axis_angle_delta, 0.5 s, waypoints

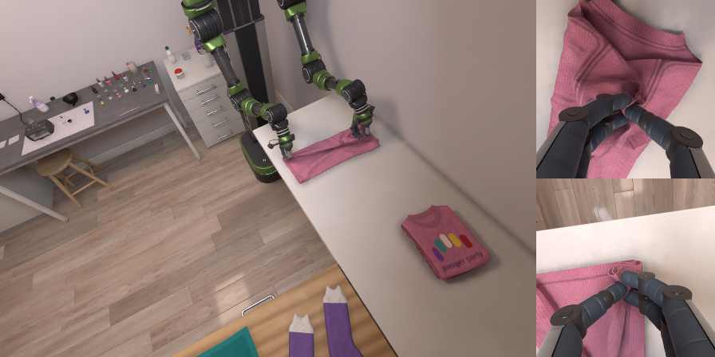R 630 -125 36, 0 0 -100, -100 3 0, 0, tips 0 -7 144, 12 4 147, -12 3 147. L 716 225 59, 1 0 -100, 97 25 1, 0, tips 0 8 144, 12 -3 146, -12 -3 147. Base. Camera 1329 -405 1009, -54 12 -83, 42 89 -15

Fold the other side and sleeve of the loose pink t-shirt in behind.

right position: -1.0 0.1 0.9; rotation: 0.67 0.25 -0.70 0.7; gripper: 0.0; thumb: 0.0 3.2 -2.2; index: 0.0 -2.6 -1.6; middle: 0.0 -2.6 -1.7
left position: -2.7 -0.2 3.1; rotation: -0.21 0.98 0.00 0.6; thumb: 0.0 -3.0 -2.1; index: 0.0 2.5 -1.5; middle: 0.0 2.8 -1.7
base: 0.0 0.0 0.0
